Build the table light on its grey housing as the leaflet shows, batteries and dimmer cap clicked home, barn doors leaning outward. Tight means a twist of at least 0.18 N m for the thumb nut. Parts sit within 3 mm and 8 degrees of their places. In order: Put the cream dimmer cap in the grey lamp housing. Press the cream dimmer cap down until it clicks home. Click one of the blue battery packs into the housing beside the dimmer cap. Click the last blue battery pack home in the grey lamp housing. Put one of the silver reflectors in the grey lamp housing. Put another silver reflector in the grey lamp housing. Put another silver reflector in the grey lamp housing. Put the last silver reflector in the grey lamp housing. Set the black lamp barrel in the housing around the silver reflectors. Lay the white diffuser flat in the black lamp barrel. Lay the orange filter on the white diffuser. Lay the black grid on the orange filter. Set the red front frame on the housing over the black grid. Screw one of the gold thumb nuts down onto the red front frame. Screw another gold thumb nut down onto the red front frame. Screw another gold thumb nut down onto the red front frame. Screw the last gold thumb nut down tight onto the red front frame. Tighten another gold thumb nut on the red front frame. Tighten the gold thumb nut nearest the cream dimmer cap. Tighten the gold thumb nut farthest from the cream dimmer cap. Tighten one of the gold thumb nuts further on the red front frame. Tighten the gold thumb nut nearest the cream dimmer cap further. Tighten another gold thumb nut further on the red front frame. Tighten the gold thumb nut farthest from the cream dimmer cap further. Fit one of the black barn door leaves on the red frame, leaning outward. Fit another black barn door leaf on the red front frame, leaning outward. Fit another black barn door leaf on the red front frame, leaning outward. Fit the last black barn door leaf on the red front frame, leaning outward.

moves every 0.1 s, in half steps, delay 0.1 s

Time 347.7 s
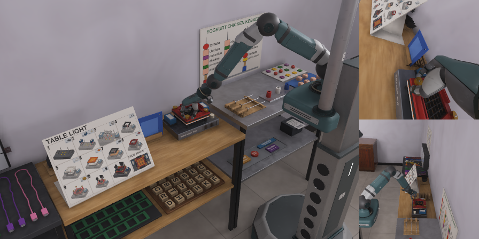C532 R502728616494600501402494517015t515528624i515572626m507544571e589608606

R463500521i500492499
R465502491501498498500t496499501i500497500
R484500467500494500500t499500500i500502500
R491498455500492500500i500504501
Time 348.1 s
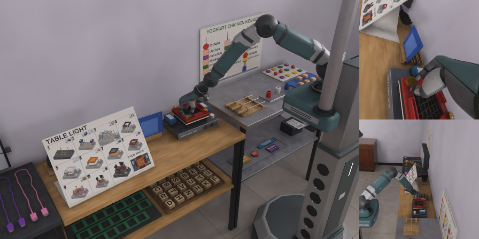C532 R498728619495600501402495519012t513526624i515562625m507543573e587611606

R490500454499492502500
R510500463t508508499
R538500482500498500500t505509499
R538498512500502500500t501503500m500500501
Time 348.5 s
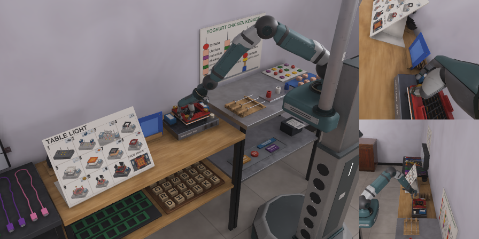C532 R499728610494600501401494514012t516527624i515566626m507543573e587608602

R515498535500506500500t499500500
R506502546500508500500t498498500
R510502552500510500500
R492500542i499493498
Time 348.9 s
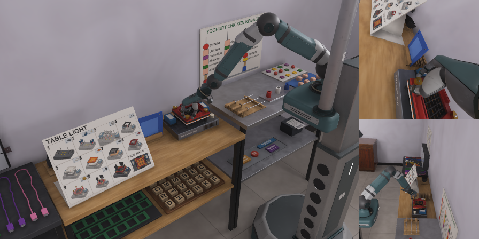C532 R502728615494600501402494517014t516529624i516572627m507543574e588608604

R463500519i499493498
R464502488501496498500i500498500
R485500465500494500500i500503501
R491498455500492500500t502502500
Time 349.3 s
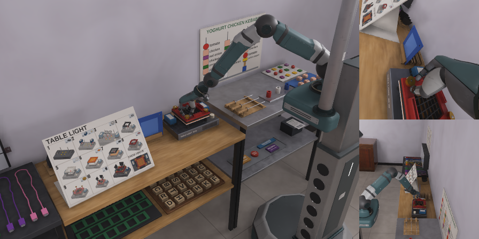C532 R498728619495600501402494519012t513526624i515562624m507543574e587611606

R490498454500492500500t506505500
R510500463t507508500
R538500482t505509499
R536498512499502502500t501503500
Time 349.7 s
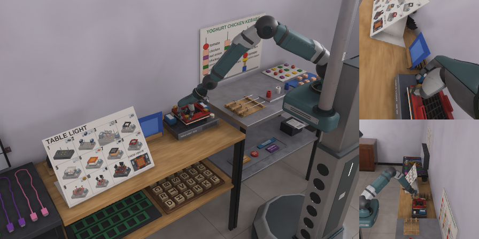C532 R498728611495600501401495514013t515526625i516565625m507543574e587610602

R515498535500506500500t499499500
R506502546500508500500
R511502551500510500500
R492500538i499493499
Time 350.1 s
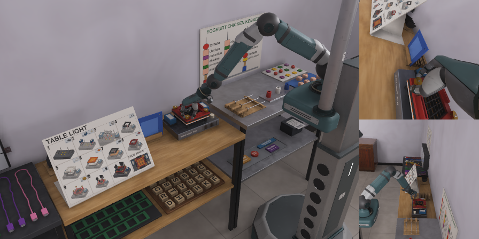C532 R502728616494600501402494518014t516528624i516572626m507543574e588608606

R465500520i499493499
R465502491501496498500t496499500i500498500
R484500467500494500500t499500500i500502500
R490498454500492500500i500504501
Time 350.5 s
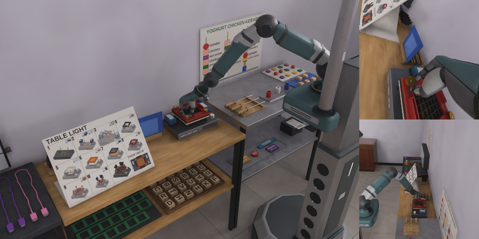C532 R498728619495600501402494519012t513526625i515562625m507543574e587611606

R490498452500492500500t506505500i500502500
R510500463t507508499
R537500481t505509499
R536498512499502502500t501502499
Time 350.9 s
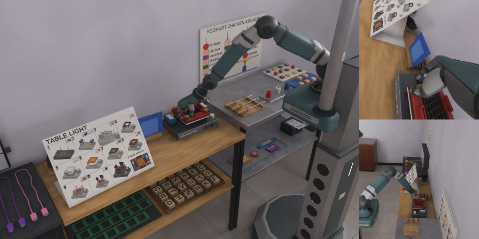C532 R498728611495600501401495514013t515527625i515566625m507543574e587610602

R517498536500506500500t499499500
R508502547500508500500
R511502551500510500500
R489500539i499493499
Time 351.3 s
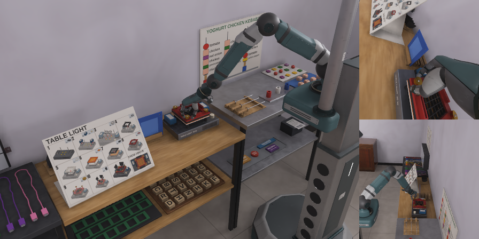C532 R502728615494600501402494517014t516528624i516572626m507543574e588608604

R463500519i500492499
R465502489501496498500t496499500i500498500
R484500467500494500500t499499500
R490498454500492500500t502502500i499504501
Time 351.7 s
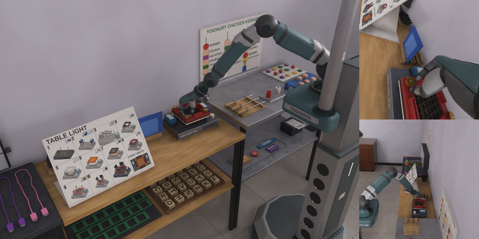C532 R498728619495600501402495518013t511525624i515563625m507543574e587611605

R490500452500492500500t506505500i500502500
R510500463t508508500
R538500482t505509499
R536498512500502500500t501502499
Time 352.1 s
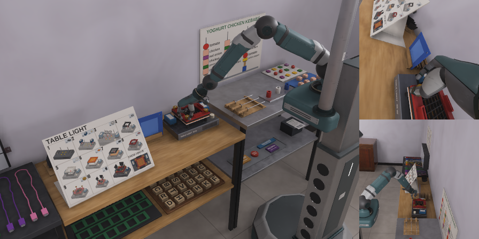C532 R499728610495600501401495514012t516528625i515566625m507543574e587609602

R515498535500506500500t499500500
R506502546500508500500t498498500
R511502551500510500500i499497499
R491500540i499493499
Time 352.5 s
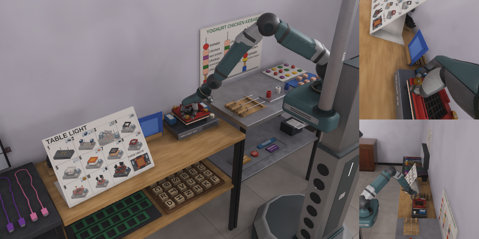C532 R502728615494600501402494517014t516528624i516572626m507543574e588608604

R463500519i499492499
R465502489500496500500t496499500i500498500
R484500467500494500500t499500500
R491498455500492500500i500504501
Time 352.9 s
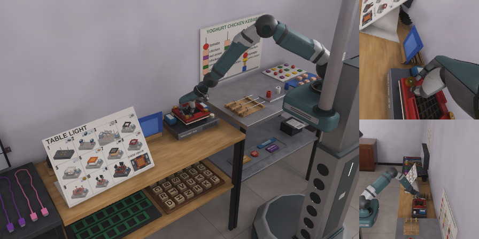C532 R498728619494600501402494518013t510525624i515563625m507543574e587611605

R490498452500492500500t507505500
R510500463t508508499i500501500
R537500481t506509499
R536498512500502500500t501502500
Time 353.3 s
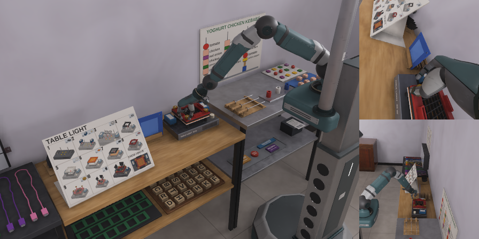C532 R499728610495600501401495514011t516528624i515566626m507543574e587609602

R515498535500506500500t499499500
R506502546500508500500t498498500
R511502551500510500500
R491500540i499494499
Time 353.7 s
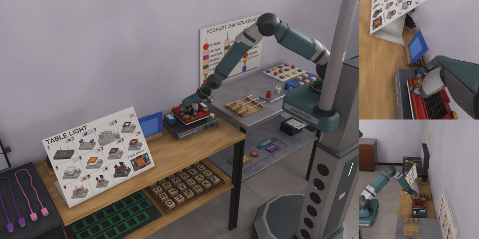C532 R502728615494600501402494517014t516528624i516571626m507543574e588608604

R464500523t499500500i499493499
R463502510i500498499
hold
Ri499509502
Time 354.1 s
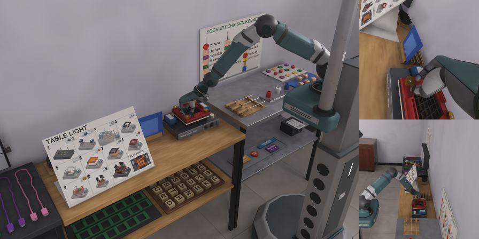C532 R498728620495600501402495520008t515527624i516558623m507543574e587611607

Ri498511503
R496498500i498513503
R494498484500496500500i498514503
R491498466500494500500i498515503
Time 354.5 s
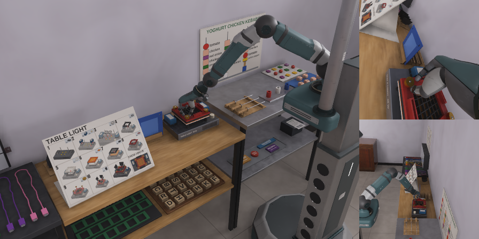C532 R498728620495600501402494519008t514528624i516559624m507543574e587611606

R485500454500492500500i498512502
R486500452499492502500t508504501i500498500
R507500464t512510500i501494499
R532500486t509513499i501493499
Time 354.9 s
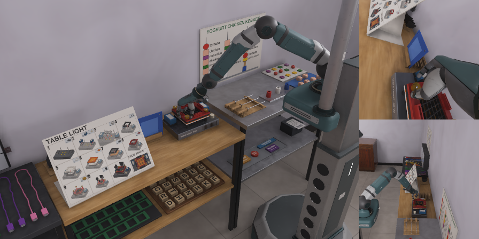C532 R496728612494600501401494514021t513521625i515571626m507543574e586611603

R534500513500504500500t502505499
R516498533500506500500t498500500
R506502540500508500500t497498500
R507502538501508498500
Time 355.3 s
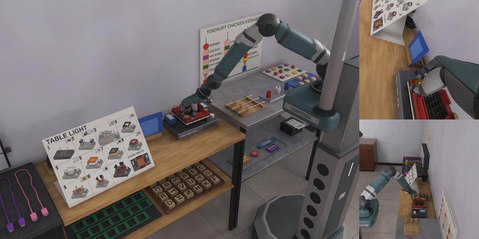C532 R501728614494600501401494516011t517530624i515568626m507543574e588609604

R492500529i500497499
R469498515500502500500i500497499
R469500491500498500500i500499500
R484500471500494500500
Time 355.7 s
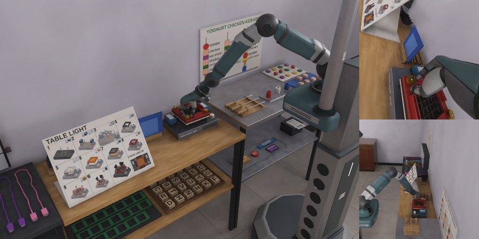C532 R498728619494600501402494519012t514526625i516563625m507543574e587611606

R491500461500492500500i499502500
R492500459499494502500t508506500
R507500468499496502500t510510499
R529500484t507512498
